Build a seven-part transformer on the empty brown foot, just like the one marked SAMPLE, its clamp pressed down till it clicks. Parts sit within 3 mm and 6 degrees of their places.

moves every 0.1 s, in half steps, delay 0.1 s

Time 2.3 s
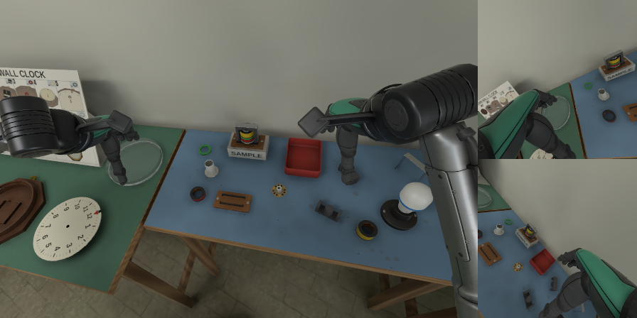C552 R535591321500600500492500600096t515488623i521606624m504606625r487607622l472604602e556597237 L431596333501600501508500400096t515512623i521394624m504394625r487393622l472396602e350565289

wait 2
Ri501500500r500489501l500498501
Ri502500500m501500500r500458494l502476507
Rm502500500r502436467l506446496
Rm502500500r503448447l507438468
Ri501500500r502475456l504462454
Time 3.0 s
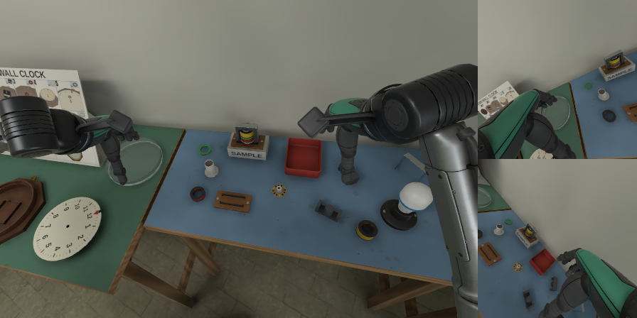C552 R535591321500600500492500600096t515488623i523605624m505606625r488564614l474578609e556597237 L431596333501600501508500400096t515512623i521394624m504394625r487393622l472396602e350565289

Rr501496479l502488462
Rl500500484
Ri500498501r500501495l501500494
R500506500500498500500t500506501i500491501m500494500 L494502498
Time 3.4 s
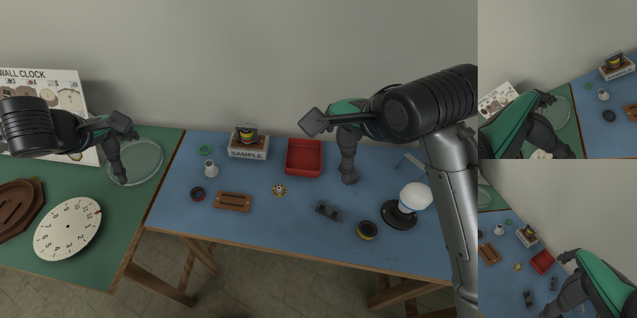C552 R535591321500600500492500600096t515488623i524605624m506606625r490539571l479539562e556597237 L431596333501600501508500400096t515512623i521394624m504394625r487393622l472396602e350565289

R503516500500494500500t500511501i500486501m500488500 L486506495
R506538499500484500500t500511501m500488500 L469514492
R510560500500472500500t500506500i500497499m500495500 L450522487
R514586500500456500500t500505500i500499500m500495500 L436528484
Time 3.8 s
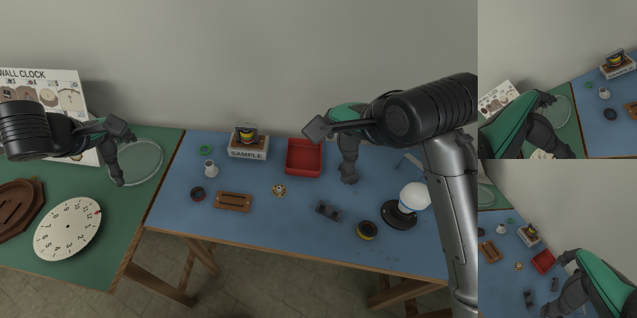C552 R536594321500600500487500599081t515498624i524592626m506596625r490540567l479539559e555600236 L428597332501600501508501400096t515512623i521394624m504394625r487393622l472396602e347566287

R517606500500440500500t500506501i500497500m500497500r500500499 L428532481
R520620499500428500500t500516501i500491501m500492500r500500497l500501498 L438528483499500502500
R520622499500424500500t500503500i500499500m500499500r500501500l500500501 L459518488
R520612499500432500500t500497499i500502500r500500501l500500501 L480508493
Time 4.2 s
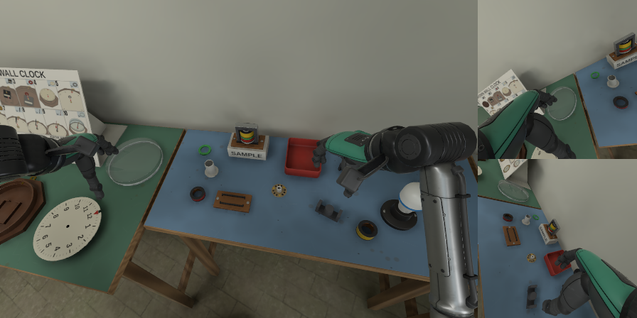C552 R539615321500600500450500587069t515506625i524588626m506591625r490540566l479539559e550610232 L415603329500600501508501400096t515512623i521394624m504394625r487393622l472396602e335570280

R517598500502446501500r500500501
R512576501502462501500
R507556500501478498500i500501500 L500500500
R503536500501490498500
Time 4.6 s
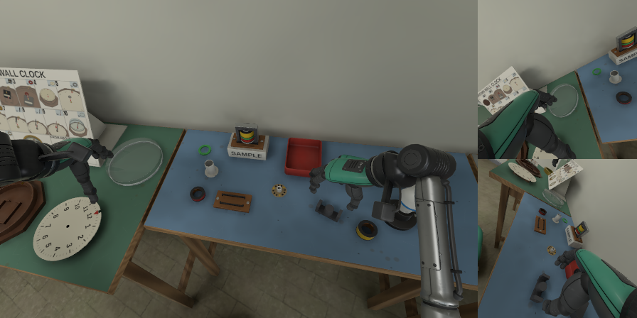C552 R543636321499600500421500561072t515503624i524590626m506591625r490540566l479539560e549612233 L412604328500600500508500400096t515512623i521394624m504394625r487393622l472396602e333571279

R501522498500496500500
R500510500
hold
hold
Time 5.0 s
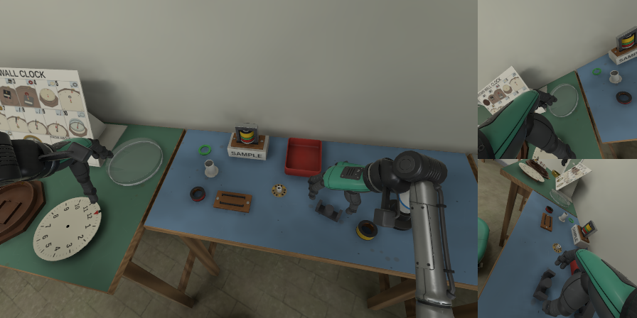C552 R543641321500600500418500557073t515503624i524591626m506591625r490540566l479539560e548613233 L412604328500600500508500400096t515512623i521394624m504394625r487393622l472396602e333571279

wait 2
R498508496t500502500i500498500m500497500
R497518493t500506501i500499500m500498500
R497528493t500502500
R500532497t500504500i500499500m500499500
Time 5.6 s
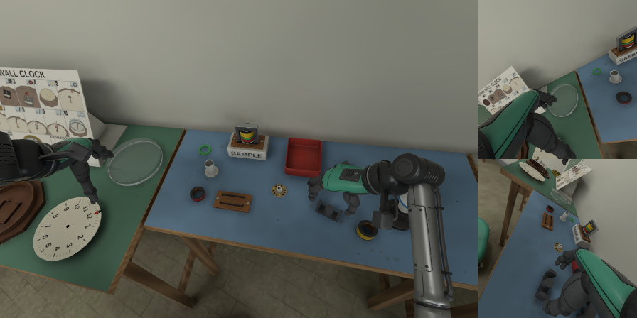C552 R543643320500600500418500557069t515505624i524590626m506589625r490540566l479539560e547614232 L412605328500600500508500400096t515512623i521394624m504394625r487393622l472396602e333571279

R500526500t500508500i500497500m500496500r500501498l500500498
R500514500t500504500i500496500m500495500r500501500l501500500
R500504500t500499500i500496500m500495500
Rt500497500i500496500m500495500r500500501l500500501
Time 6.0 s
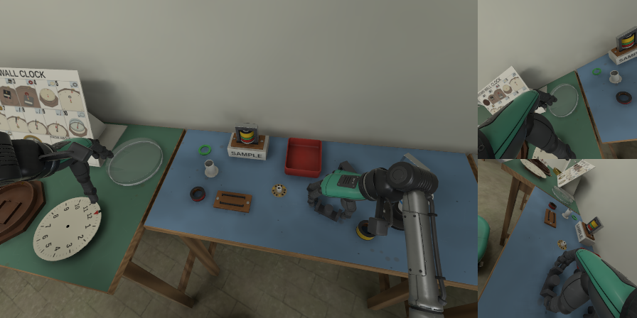C552 R543648320500600500418500557061t515511625i524587626m506586625r490541565l479539559e546615231 L412605328500600500508500400096t515512623i521394624m504394625r487393622l472396602e333571279

Ri500496500m500495500
Ri500496500m501500500
Ri500495500m500501500
Ri500495500
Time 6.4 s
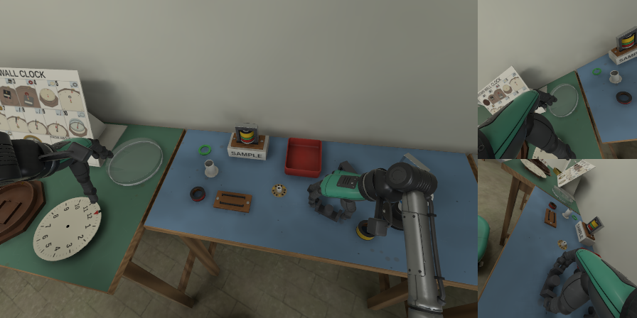C552 R543648320500600500418500557059t515508625i524583626m506582625r490541566l479539560e546615231 L412605328500600500508500400096t515512623i521394624m504394625r487393622l472396602e333571279

Rt500505500i500499500m500497500
Rt500512499i500497499m500493499r500500497l501500498
Rt501518498i499494499m500491498
Rt501516499i499492499r500500497l501500497
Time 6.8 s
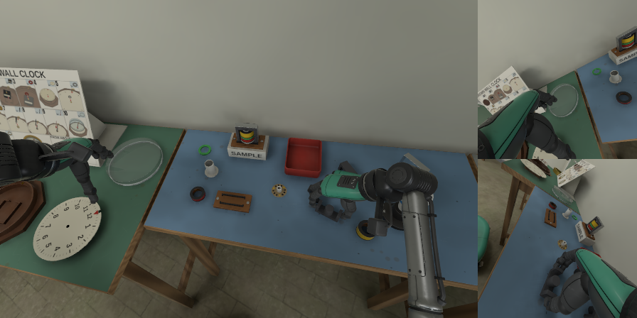C552 R543648320500600500418500557056t515510624i524581625m506581625r490541565l479539559e546615231 L412604328500600500508500400096t515512623i521394624m504394625r487393622l472396602e333571279

Rt501516498i499490499m500490498r500500497l501500497
R498490499r500500497
R496480499r500500497l500500498
R479468502500498500500t501517498r500500497l500500498
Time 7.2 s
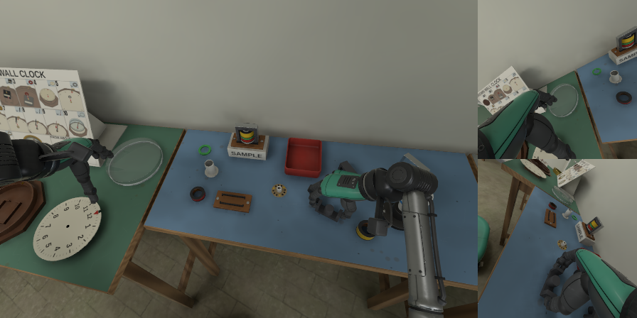C552 R543648320500600500418500557055t515510624i523580625m506580625r490540561l479539556e546615231 L412605328500600500508500400096t515512623i521394624m504394625r487393622l472396602e333571279

R455466508500494500500
R424470514500488500500r500501497l500501498
R398478519500482500500
R383484520500478500500
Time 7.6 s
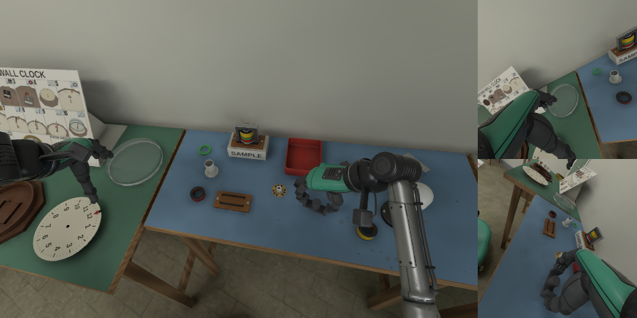C552 R531641322500600500415500552055t515510624i523580625m506580625r490541558l479540553e547615233 L412604328500600500508500400096t515512623i521394624m504394625r487393622l472396602e333571279

R377488521500476500500r499501499l500501499
R373490523500474500500
R375492524500474500500
R383494523502478501500r500501499l500501499
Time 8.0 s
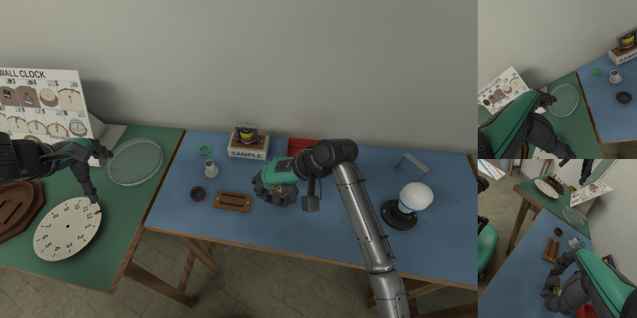C552 R509640326500600499408501538055t515510624i523580625m506580625r490542557l478541552e546614242 L412604328500600500508500400096t515512623i521394624m504394625r487393622l472396602e333571279

R394496518502482501500
R412502516502486501500
R429506514502488501500
R454512509
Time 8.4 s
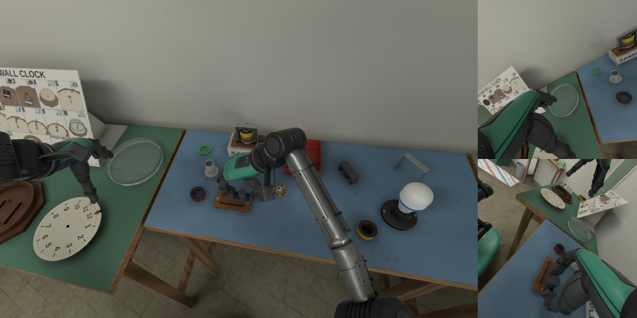C552 R486639330501600500403501524055t515510624i524580625m506580625r490543556l478542551e540616254 L412605328500600500508500400096t515512623i521394624m504394625r487393622l472396602e333571279

R472516505502496501500
R489516502
R496510499
R500504500
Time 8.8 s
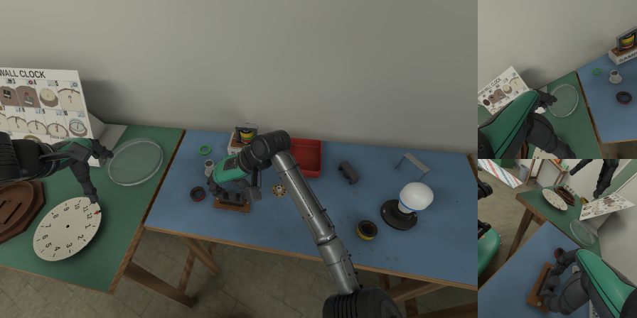C552 R481643331500600500402500522055t515510624i524580625m506580625r490543556l478542551e537618257 L412605328500600500508500400096t515512623i521394624m504394625r487393622l472396602e333571279

hold
hold
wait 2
R496502502499498502500
R493506503500498503500
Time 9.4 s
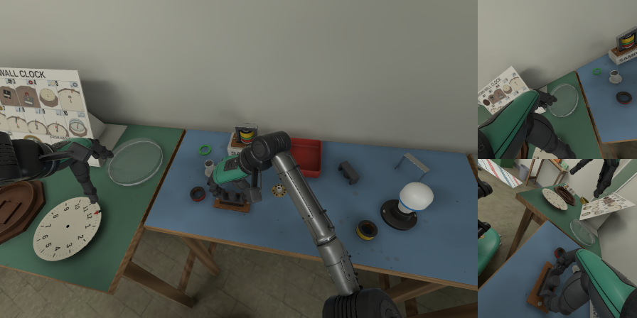C552 R480643331500600500402500522055t515510624i524580625m506580625r490543556l478542551e537618257 L412605328500600500508500400096t515512623i521394624m504394625r487393622l472396602e333571279

R495506504
hold
R500500500
hold
R500502500
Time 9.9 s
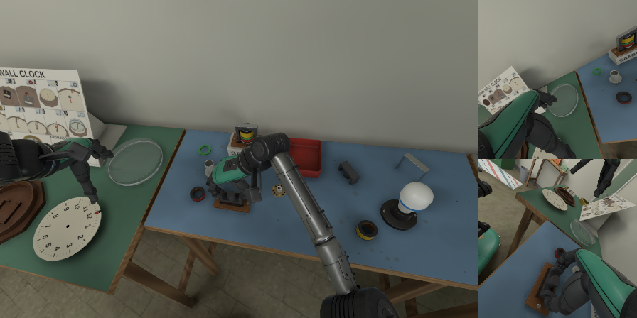C552 R480644332499600500402499521055t515510624i524580625m506580625r490543556l478542551e536619257 L412605328500600500508500400096t515512623i521394624m504394625r487393622l472396602e333571279

R500504500
hold
R501504498
hold
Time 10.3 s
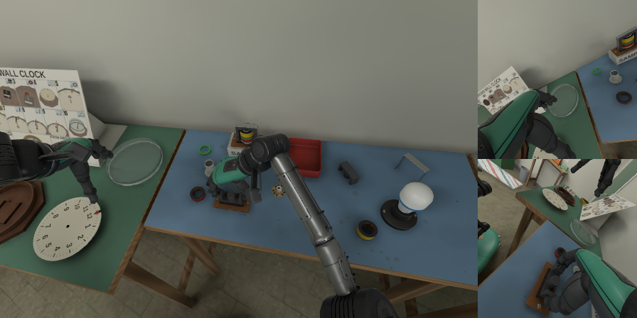C552 R480645332499600500402499521055t515510624i524580625m506580625r490543556l478542551e536619257 L412604328500600500508500400096t515512623i521394624m504394625r487393622l472396602e333571279

R500504500
hold
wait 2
R500496500
R500492500
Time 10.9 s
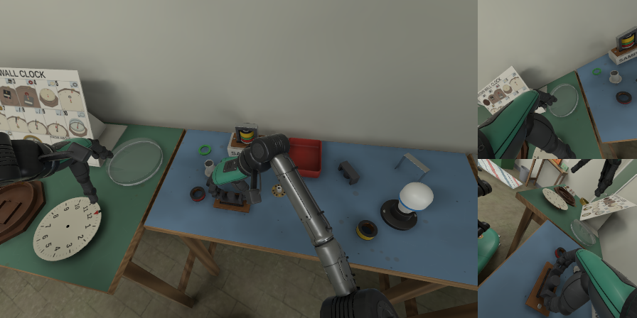C552 R479645332499600501402499521055t515510624i524580625m506580625r490543556l478542551e536619257 L412604328500600500508500400096t515512623i521394624m504394625r487393622l472396602e333571279

R500492500
hold
hold
hold
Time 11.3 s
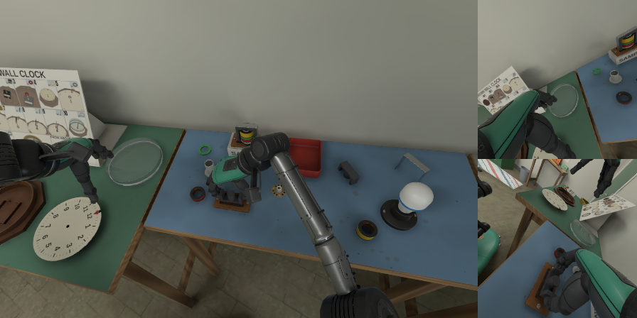C552 R480644332499600500402499521055t515510624i524580625m506580625r490543556l478542551e536619257 L412604328500600500508500400096t515512623i521394624m504394625r487393622l472396602e333571279

hold
R501498498500498500500
R501498498499498502500
R500500500
R498502499
R498502499
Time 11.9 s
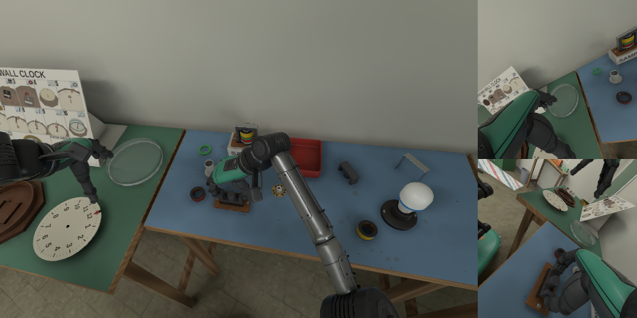C552 R480644332498600500402498520055t515510624i524580625m506580625r490543556l478542551e536619258 L412604328500600500508500400096t515512623i521394624m504394625r487393622l472396602e333571279

R500502500
R500504500
R500504500t500518499m499492499r500501500
hold
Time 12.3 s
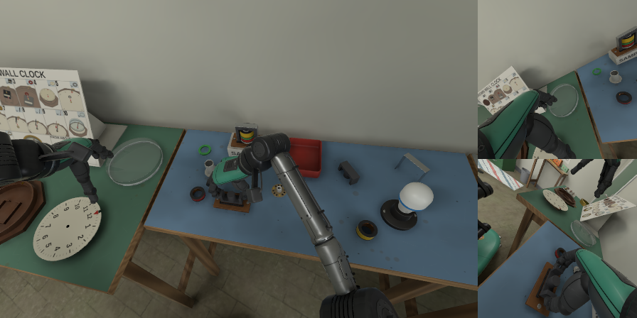C552 R480645332498600500402498520055t515510624i524580625m506580625r490543556l478542551e536619257 L412605328500600500508500400096t515512623i521394624m504394625r487393622l472396602e333571279

hold
hold
hold
hold
R500502497501500498500
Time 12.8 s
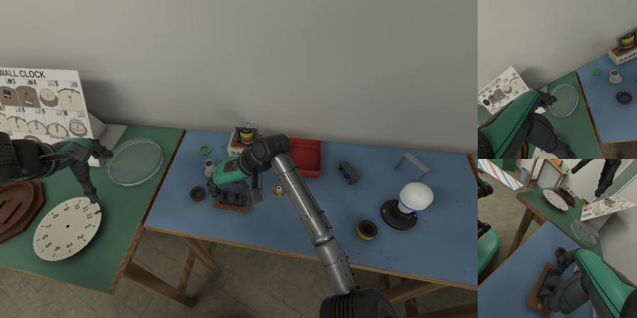C552 R480645332498600500402498520055t515510625i523580625m506580625r490543556l478542551e536619257 L412605328500600500508500400096t515512623i521394624m504394625r487393622l472396602e333571279

R500504497t500513499i500494500m500494499
R500504497500500497500t500504500i500498500m500498500
R500502500t500499500i500501500m500501500
Rt500499500i500501500m500501500
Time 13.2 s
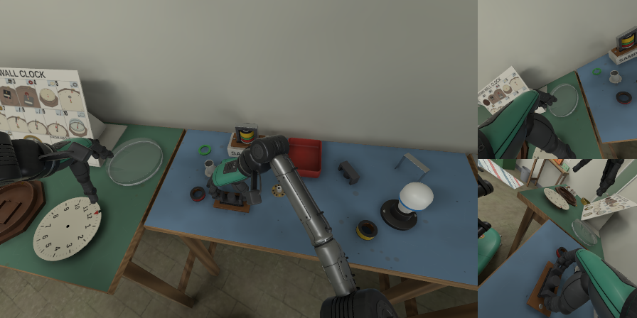C552 R479646331499600500402499520056t515509625i524581625m506581626r490543556l478542551e536619257 L412604328500600500508500400096t515512623i521394624m504394625r487393622l472396602e333571279

Rt500498500i500502500m500502500
Rt500498500i500502500m500502500
Rt500495500i500506500m500507500r500499501l500499501
Ri500507500m500507500r500500503
Rt500498500i500505500r500498506l501498505
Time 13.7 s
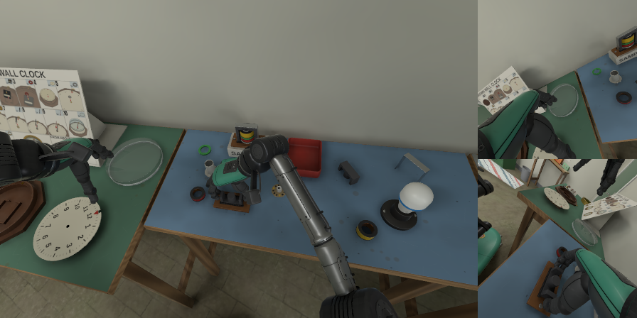C552 R480646331499600500402500520066t515505625i524586625m506586626r490543557l478541551e536619257 L412605328500600500508500400096t515512623i521394624m504394625r487393622l472396602e333571279

Rr500499503l501499503
R500492500r500498506l501499503
R500482500500502500500t500501500i500498500m501498500r500499505l500499505
R495464507500506500500t500507500i500492500m501492500
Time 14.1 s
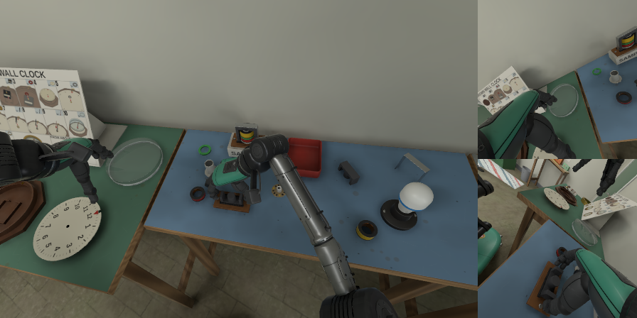C552 R479646331499600500402500520070t515504625i524589625m506589626r490541561l479540555e536619257 L412605328500600500508500400096t515512623i521394624m504394625r487393622l472396602e333571279

R488452516500510500500t500511500i500488500m500488500
R473452542500524500500t500511500i500488500m500488500
R457462568501538498500t500510500i500495500m500494500
R447470585501546498500t500498500
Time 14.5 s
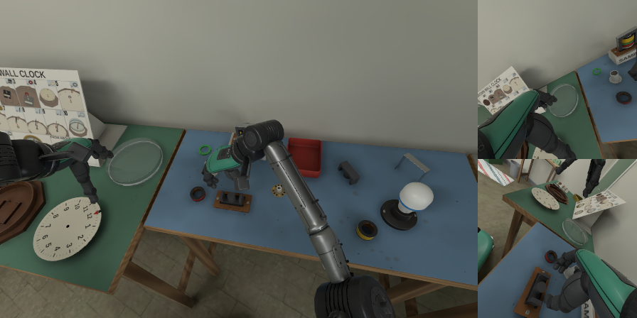C552 R476637337499600500405500532047t515514625i524576625m506577626r490541566l478539560e534618262 L412604328500600500508500400096t515512623i521394624m504394625r487393622l472396602e333571279

R445476588501550498500t500503499i500497499m500497499l501500499
R452486579502544501500t500500499i500498500m500498500l501500500
R460496563503532500500t500505500i500497500m500498500
R476510541503520500500t500503500i500499500m500498500
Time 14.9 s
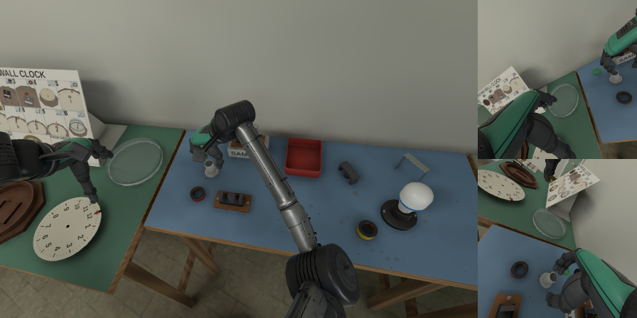C552 R466633354500600499419500559042t515517624i524574625m506574625r490541566l479539559e524617274 L412605328500600500508500400096t515512623i521394624m504394625r487393622l472396602e333571279

R487518522503512500500t501509499i500496499m500495498r500500498l500501499
R494520508t501500500i500500501m500499500r500499500l500501500
R499512502t500500501i500501500m500501500r500500501
R500506500r500500501l500500501
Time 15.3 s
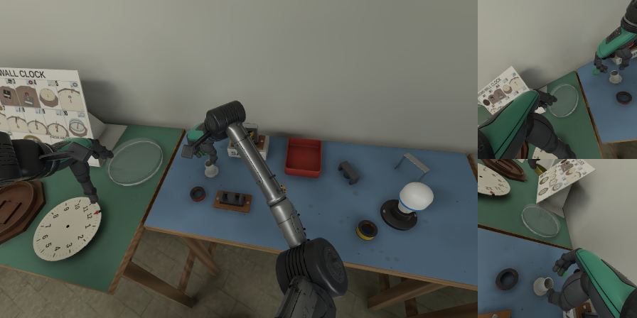C552 R463636358500600500424500565033t516523624i524572625m506571624r490540565l479539559e520617277 L412605328500600500508500400096t515512623i521394624m504394625r487393622l472396602e333571279

hold
hold
Rt500500499
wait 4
R500510500t500499500
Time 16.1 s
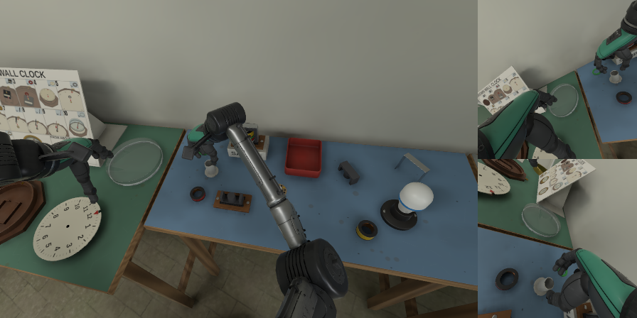C552 R463637358500600500424500565038t515520624i524573625m506573625r490540566l479539560e520617276 L412605328500600500508500400096t515512623i521394624m504394625r487393622l472396602e333571279

R500522500t500504500i500499500m500498500r500500499l500500499
R500534500t500501500r499500500l500499500
R500536500t500502500m500499500r499500500
R500530500t500505499i500497500m500498499r500500499l500500499
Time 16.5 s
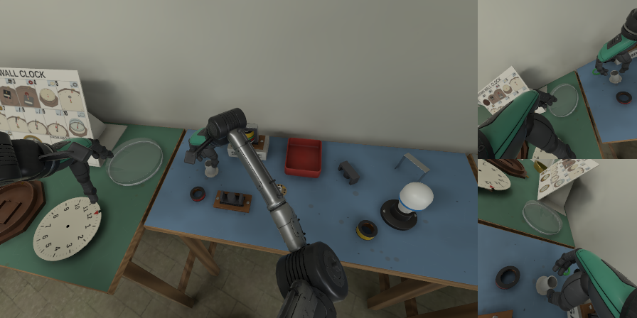C552 R463642358500600500424500565035t515522624i524573625m506571625r490540566l478539559e520618275 L412605328500600500508500400096t515512623i521394624m504394625r487393622l472396602e333571279

R500516500t500503500m500496500r501500500l501500500
Rt500503501i500496501
R498502499t500502501i500497501m500497501r500500501
Rt500503500i500496500m500496500
